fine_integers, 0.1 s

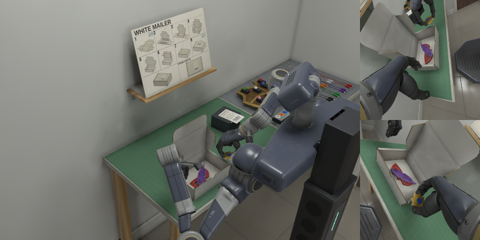R 330 3 870, 1 0 -100, 86 51 1, 36, tips 14 16 125, 24 65 125, 6 70 125, -10 41 62, -22 40 56. L 330 287 889, -5 8 -100, -50 86 9, 74, tips 15 -2 124, 24 -91 125, 7 -91 125, -10 -41 66, -22 -39 60. Base. Camera -440 1017 1952, 59 -56 -58, -68 -73 1
32951,338,87031,15498,27253,69,3640,1450,1599,12472,2367,6521,12550,614,6957,12528,-996,4057,6219,-2175,3993,5640,33014,28724,88908,8049,-30072,-1328,7356,1516,-234,12393,2376,-9091,12513,657,-9089,12467,-952,-4063,6561,-2160,-3878,5972,0,0,0

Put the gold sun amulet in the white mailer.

33514,5619,86677,14902,27590,47,2154,1556,1955,12437,2350,6418,12527,614,6742,12464,-1004,4064,6272,-2147,3999,5637,33032,28767,88914,8048,-30073,-1322,7350,1522,-258,12395,2396,-9091,12494,660,-9100,12467,-954,-4070,6509,-2108,-3924,5952,4,0,0
